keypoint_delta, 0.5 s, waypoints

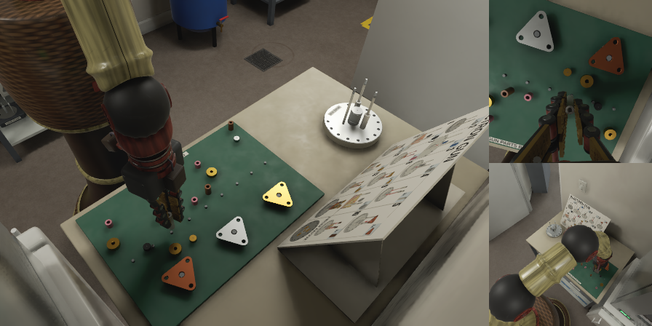R -130 590 345, 0 100 1, -45 0 -89, 10. Base. Camera 666, 2 78 63, 100 -2 0

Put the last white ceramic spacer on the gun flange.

R576453557490500493507500508 B500500500
